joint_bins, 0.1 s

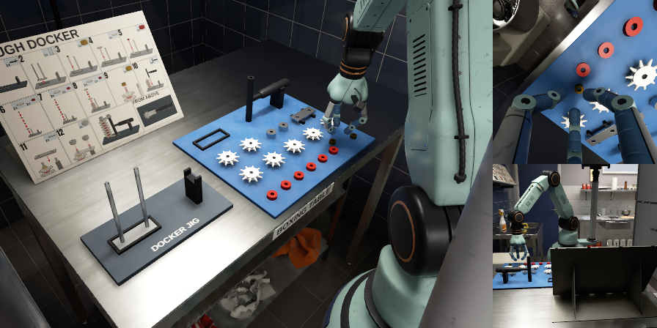R joints 49 23 108 7 44 -67, 295 -354 64, -1 -1 -100, 97 23 -1, 28, tips 0 -22 146, 19 11 146, -19 11 146. Torso joints 283. Base. Camera -13 423 598, 47 -60 -65, -76 -64 4

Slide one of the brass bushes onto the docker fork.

128 127 130 129 126 131 49 128 128 128 128 128 128 128 128 128 128 128 128 128
